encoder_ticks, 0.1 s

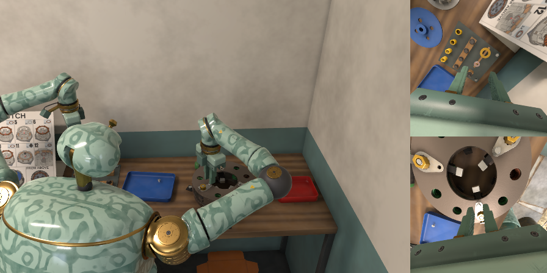R joints 131 51 -100 109 -111 115 59, 506 -240 131, 0 0 -100, -65 -76 0, 19. L joints 142 52 -102 103 -110 125 -40, 502 268 200, 1 0 -100, 73 68 0, 44. Torso joints 171. Base. Camera -512 -495 991, 81 22 -55, 27 -96 2
3541,2630,914,3290,785,3354,2725,19,3659,2643,892,3225,795,3472,1594,44,171,0,0,2048

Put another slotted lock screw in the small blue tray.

3525,2634,913,3299,779,3339,2735,19,3659,2642,892,3225,795,3472,1594,44,171,0,0,2048
